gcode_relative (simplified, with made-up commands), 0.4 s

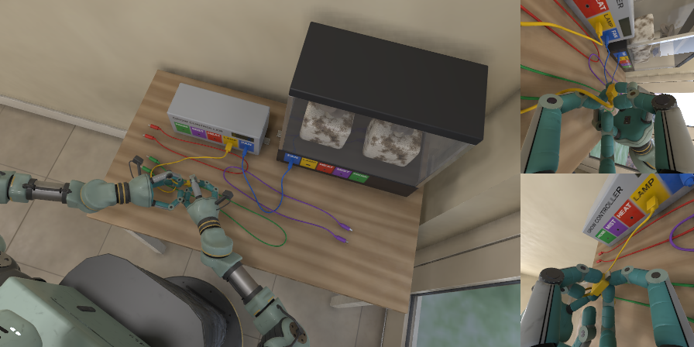R 475 152 86, 58 77 -25, -12 -23 -97, 9, tips 0 -16 132, 9 5 131, -9 7 131. L 440 169 93, 71 -64 -32, 43 3 90, 19, tips 0 18 132, 15 -9 132, -15 -9 132. Base. Camera 245 -186 1101, 33 17 -93, 54 -84 4

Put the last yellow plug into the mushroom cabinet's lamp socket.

T1 G91 G1 X0.0 Y0.0 Z0.0 A0.0 B0.0 C0.0 S0.0
T2 G91 G1 X8.0 Y-5.6 Z0.5 A0.0 B0.0 C0.0 S19.8
